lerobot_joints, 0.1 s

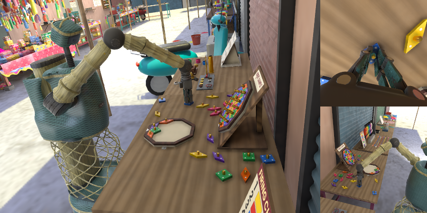R joints 133 -16 36 81 -20 -54 19, 728 237 34, -2 1 -100, 48 -88 -1, 16. Torso joints 460. Base. Camera 1219 -1226 707, -40 82 -41, 92 37 -15
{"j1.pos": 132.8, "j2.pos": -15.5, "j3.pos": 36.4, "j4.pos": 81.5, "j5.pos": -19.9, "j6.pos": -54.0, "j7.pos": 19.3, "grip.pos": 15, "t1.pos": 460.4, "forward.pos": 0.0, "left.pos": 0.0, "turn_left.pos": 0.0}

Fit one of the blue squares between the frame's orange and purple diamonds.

{"j1.pos": 132.9, "j2.pos": -15.5, "j3.pos": 36.4, "j4.pos": 81.4, "j5.pos": -19.9, "j6.pos": -54.0, "j7.pos": 19.3, "grip.pos": 1, "t1.pos": 460.4, "forward.pos": 0.0, "left.pos": 0.0, "turn_left.pos": 0.0}
